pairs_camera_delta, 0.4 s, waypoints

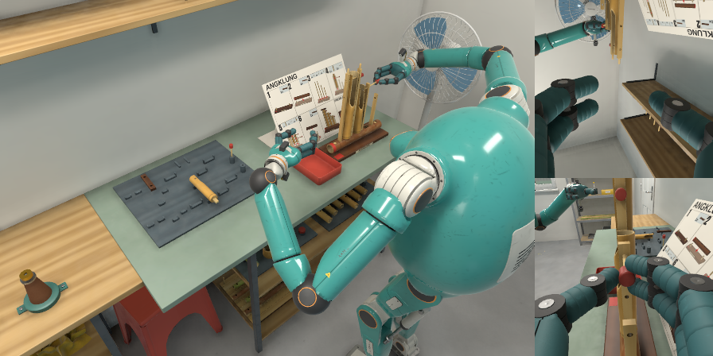R 426 -370 1479, -81 46 -36, -58 -53 62, 4, tips 0 -12 145, 12 9 147, -12 10 147. L 102 -127 1151, 48 -58 66, -88 -30 37, 44, tips 0 31 145, 12 -30 147, -12 -30 147. Base. Camera 961, -2 -75 -66

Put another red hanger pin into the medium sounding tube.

R: position x=-14 y=+10 z=-5 rotation rx=-1.8 ry=-1.4 rz=+1.7 grip=-4 thumb thumb_x=+0 thumb_y=+5 thumb_z=-2 index index_x=+0 index_y=-2 index_z=-1 middle middle_x=+0 middle_y=-4 middle_z=-1 | L: position x=+0 y=+0 z=+0 grip=+1 thumb thumb_x=+0 thumb_y=+0 thumb_z=+0 index index_x=+0 index_y=-1 index_z=+0 middle middle_x=+0 middle_y=+0 middle_z=+0 | base forward=+0 left=+0 turn_left=+0.0
